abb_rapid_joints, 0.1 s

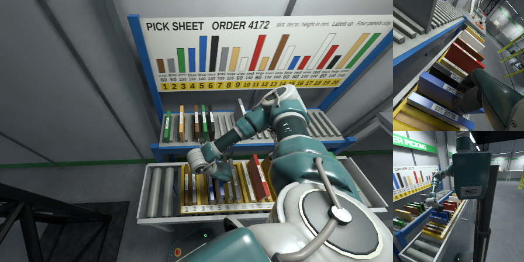R joints 75 47 -125 120 -116 94 20, 298 -244 916, 3 -1 -100, -41 -91 0, 4, tips 15 33 124, 16 59 125, 7 45 63, -10 43 56, -22 42 51. Torso joints 865. Base. Head -26 52. Camera 119 -37 1579, 55 -27 -79, -44 -90 0
MoveAbsJ [74.5,47.1,-124.9,120.1,-115.7,94.0,19.7], vmax, fine, tool0;
g_MoveTo 4.1;
Set_thumb [15.0,32.7,124.1];
Set_index [15.8,58.6,125.4];
Set_middle [7.0,44.9,62.6];
Set_ring [-10.0,42.6,56.0];
Set_little [-21.9,42.2,50.9];
Set_torso [864.7];
Set_base [0.0,0.0,0.0];
Set_head [-26.1,52.1];

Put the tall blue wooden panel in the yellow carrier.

MoveAbsJ [73.5,46.5,-125.3,120.7,-117.2,94.1,21.9], vmax, fine, tool0;
g_MoveTo 0.0;
Set_thumb [20.8,71.4,104.2];
Set_index [23.7,21.4,103.4];
Set_middle [6.9,44.4,62.8];
Set_ring [-10.3,42.0,56.4];
Set_little [-21.5,42.2,50.8];
Set_head [-25.9,52.0];
